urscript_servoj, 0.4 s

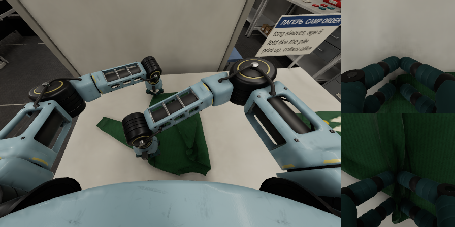R joints 91 -3 -104 111 -95 76 19, 249 89 34, 0 1 -100, 10 -99 -1, 0, tips 19 -10 129, 19 6 128, -19 7 128, -19 -8 128. L joints 78 22 -88 79 -120 77 -24, 598 92 35, 35 6 -93, 11 -99 -3, 0, tips 18 8 131, 19 -5 131, -19 -11 131, -19 10 130. Torso joints 641. Base. Head 0 57. Camera 123 1 528, 54 0 -84, 0 -100 0
servoj([1.5858, -0.0548, -1.8117, 1.9375, -1.6527, 1.3350, 0.3301]) # right
rq_move(255) # right
set_thumb([0.019, -0.010, 0.129]) # right
set_index([0.019, 0.006, 0.128]) # right
set_middle([-0.019, 0.007, 0.128]) # right
set_ring([-0.019, -0.008, 0.128]) # right
servoj([1.3581, 0.3902, -1.5430, 1.3738, -2.1002, 1.3458, -0.4247]) # left
rq_move(255) # left
set_thumb([0.018, 0.008, 0.131]) # left
set_index([0.019, -0.005, 0.131]) # left
set_middle([-0.019, -0.011, 0.131]) # left
set_ring([-0.019, 0.010, 0.130]) # left
set_torso([0.641])
set_base([0.000, 0.000, 0.0000])
set_head([-0.0002, 1.0005])

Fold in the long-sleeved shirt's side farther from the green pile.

servoj([1.5970, -0.0436, -1.7965, 1.9483, -1.6379, 1.3463, 0.3268]) # right
rq_move(254) # right
set_thumb([0.019, 0.009, 0.119]) # right
set_index([0.019, -0.021, 0.110]) # right
set_middle([-0.019, -0.021, 0.110]) # right
set_ring([-0.019, 0.021, 0.109]) # right
servoj([1.3660, 0.3810, -1.5409, 1.3680, -2.0970, 1.3574, -0.4245]) # left
set_thumb([0.018, 0.001, 0.131]) # left
set_index([0.019, -0.001, 0.131]) # left
set_middle([-0.019, -0.012, 0.131]) # left
set_ring([-0.019, 0.012, 0.131]) # left
set_base([0.000, 0.000, 0.0001])
